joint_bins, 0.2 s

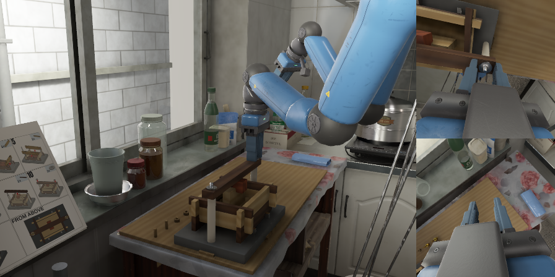R joints 33 8 129 1 -98 -1, 473 -467 356, 54 -34 -77, -53 -85 0, 32. L joints -42 20 88 0 -109 39, 427 -95 183, 0 0 -100, -5 -100 0, 32. Torso joints 820. Base. Camera 96 915 496, 42 -88 -24, -90 -43 1

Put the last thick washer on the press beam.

128 128 128 128 128 128 88 128 131 134 128 119 130 102 128 128 128 128
